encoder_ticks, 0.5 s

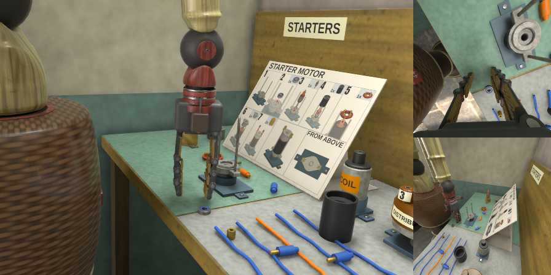R joints 12 21 25 128 1 6 96, 380 -76 34, -1 0 -100, 94 -34 -1, 46. Torso joints 275. Camera 61 -741 347, 44 86 -27, 90 -44 6
2190,2288,2333,3502,2062,2120,3144,46,275

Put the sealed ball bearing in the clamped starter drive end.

2255,2270,2317,3498,2056,2158,3085,46,275
